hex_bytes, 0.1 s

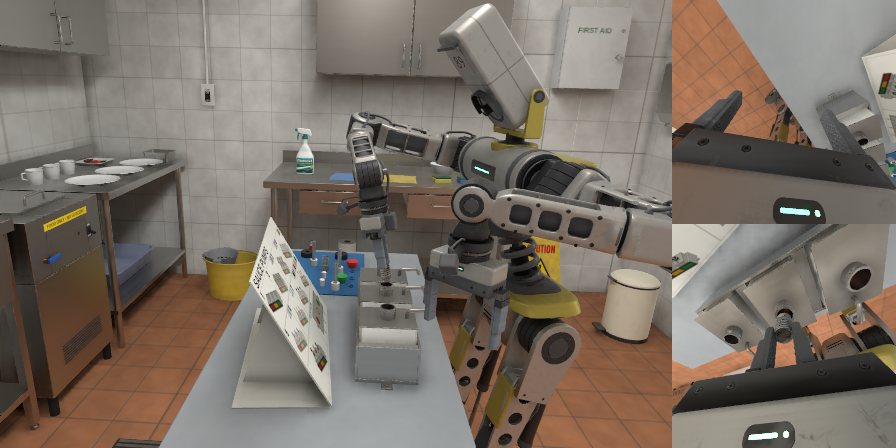R 121 404 1056, 21 98 -7, 31 1 95, 23. L 211 375 696, -1 100 0, -67 0 74, 110. Base. Camera 607, 1 29 96, 100 -2 0

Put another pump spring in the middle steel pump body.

806806816800800800D63800800800800800800000800800800
